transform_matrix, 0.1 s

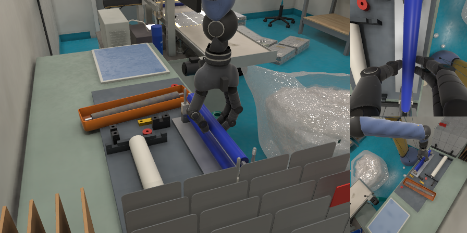R 605 -499 977, 1 0 -100, -99 17 -1, 25, tips 0 -24 176, 15 23 178, -15 23 178. Base. Camera 1008 55 1442, -39 -74 -54, -88 47 -2
matrix: -0.167 -0.986 0.009 0.605 -0.986 0.167 -0.001 -0.499 -0.001 -0.009 -1.000 0.977; gripper: 0.025; thumb: 0.000 -0.024 0.176; index: 0.015 0.023 0.178; middle: -0.015 0.023 0.178
base: 0.000 0.000 0.000

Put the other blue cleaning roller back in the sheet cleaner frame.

matrix: -0.167 -0.986 0.004 0.604 -0.986 0.167 0.001 -0.499 -0.002 -0.004 -1.000 0.968; gripper: 0.010; thumb: 0.000 -0.001 0.166; index: 0.015 0.004 0.171; middle: -0.015 0.004 0.171
